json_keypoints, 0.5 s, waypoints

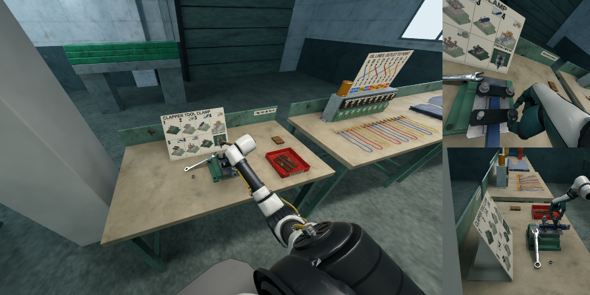R 509 -432 991, 7 7 -99, 73 -68 0, 14, tips 15 27 124, 16 68 125, 7 43 71, -10 41 62, -22 40 55. Base. Camera 63 -50 1568, 65 -41 -65, -53 -85 0
{"arm": {"points": [499.7, -440.8, 1110.5, 496.3, -420.4, 991.1, 520.9, -443.4, 991.2], "thumb": [15.3, 26.6, 124.4], "index": [15.5, 67.6, 125.0], "middle": [6.5, 42.9, 70.7], "ring": [-10.1, 40.9, 61.6], "little": [-22.0, 39.8, 55.5]}, "base": [0.0, 0.0, 0.000]}

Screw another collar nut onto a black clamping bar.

{"arm": {"points": [502.8, -415.3, 1110.2, 492.7, -437.0, 991.4, 524.6, -425.2, 991.4], "thumb": [15.3, 26.7, 124.8], "index": [15.9, 66.9, 124.9], "middle": [6.6, 43.4, 73.9], "ring": [-10.1, 41.0, 64.6], "little": [-20.8, 39.4, 59.0]}, "base": [0.0, 0.2, 0.000]}
